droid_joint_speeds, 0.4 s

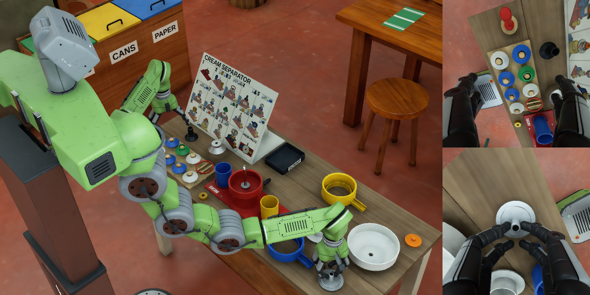R joints 34 18 18 59 39 -116 -145, 487 -470 776, 0 0 -100, -87 50 0, 13, tips 18 -15 147, 18 14 147, -18 12 147, -18 -12 147. L joints 18 -12 70 48 130 135 -85, 490 331 888, 0 0 -100, 96 -29 0, 126, tips 18 74 147, 18 -74 147, -18 -74 147, -18 74 147. Torso joints 728. Base. Camera -311 -1011 2174, 45 58 -68, 74 -66 -7

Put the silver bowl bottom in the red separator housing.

[-0.01, -0.02, 0.03, 0.02, 0.02, -0.04, 0.03, 1.00, 0.000, 0.067, -0.042, 0.000, -0.082, -0.062, 0.000, -0.082, -0.061, 0.000, 0.082, -0.061, 0.00, 0.00, 0.00, 0.00, 0.00, 0.00, 0.00, 0.00, 0.000, 0.000, 0.000, 0.000, 0.000, 0.000, 0.000, 0.000, 0.000, 0.000, 0.000, 0.000, 0.000, 0.000, 0.000, 0.000]
